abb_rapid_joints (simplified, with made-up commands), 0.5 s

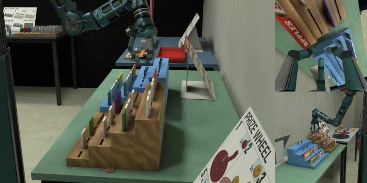R joints 18 17 103 -31 -98 -128, 458 -173 241, 2 6 -100, -18 98 5, 32, tips 0 -25 152, 21 12 152, -21 12 153. Torso joints 844. Base. Camera 143 -1437 519, 21 93 -30, 97 -22 -1
MoveAbsJ [18.0,17.3,103.0,-31.4,-97.9,-128.5], v10, fine, tool0;
g_MoveTo 32.5;
Set_thumb [0.0,-24.8,152.2];
Set_index [20.9,12.1,152.3];
Set_middle [-21.3,12.3,152.6];
Set_torso [844.4];
Set_base [0.0,0.0,0.0];

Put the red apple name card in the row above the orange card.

MoveAbsJ [31.3,25.9,87.0,-20.1,-87.8,-133.8], v200, fine, tool0;
g_MoveTo 32.6;
Set_thumb [0.0,-24.3,152.4];
Set_index [21.3,12.4,151.9];
Set_middle [-20.9,12.4,152.5];
